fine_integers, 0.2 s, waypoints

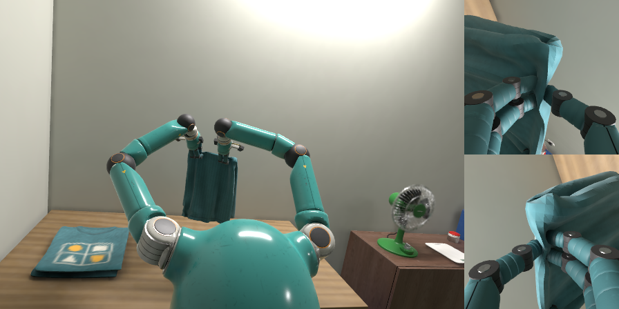R 604 -35 408, 71 -27 -65, -57 30 -76, 0, tips 0 -6 145, 12 11 145, -12 11 147. L 656 81 409, 70 -37 -62, 58 -21 78, 0, tips 0 8 145, 12 -10 145, -12 -9 147. Base. Camera -677 251 669, 96 -23 -18, -21 -97 14
60437,-3515,40784,-13179,20862,-9179,27,0,-633,14474,1152,1123,14527,-1152,1084,14669,65624,8148,40879,19085,12667,5312,17,0,774,14504,1152,-1045,14474,-1151,-860,14670,0,0,0

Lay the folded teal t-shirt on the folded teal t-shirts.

60412,-3472,40807,-13174,20854,-9188,0,0,1408,13305,1151,-305,13887,-1151,-804,13825,65606,8212,40903,19073,12666,5318,0,0,-1333,13253,1152,177,13916,-1151,1040,13808,-105,860,329
